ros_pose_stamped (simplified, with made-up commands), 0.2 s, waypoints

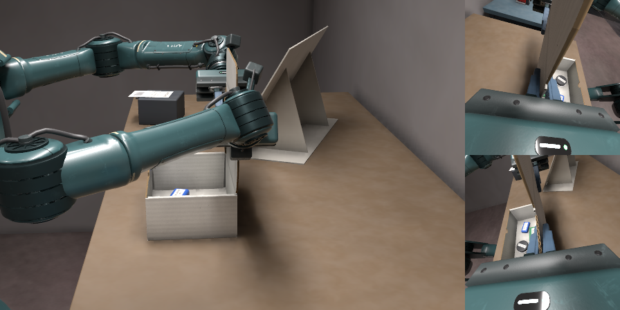R 554 -85 175, 1 91 -42, 100 -2 0, 4. L 551 81 172, -1 -90 -43, -100 1 0, 11. Base. Camera 458 -1160 500, 8 95 -31, 100 -8 0
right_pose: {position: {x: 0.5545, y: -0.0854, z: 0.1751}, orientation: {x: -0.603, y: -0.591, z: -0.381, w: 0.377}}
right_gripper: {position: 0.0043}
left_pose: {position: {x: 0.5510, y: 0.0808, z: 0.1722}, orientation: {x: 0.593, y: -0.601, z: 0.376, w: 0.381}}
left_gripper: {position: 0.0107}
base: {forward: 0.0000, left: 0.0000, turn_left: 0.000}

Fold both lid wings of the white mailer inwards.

right_pose: {position: {x: 0.5528, y: -0.0813, z: 0.1722}, orientation: {x: -0.601, y: -0.593, z: -0.378, w: 0.380}}
right_gripper: {position: 0.0065}
left_pose: {position: {x: 0.5534, y: 0.0786, z: 0.1712}, orientation: {x: 0.598, y: -0.596, z: 0.380, w: 0.378}}
left_gripper: {position: 0.0071}
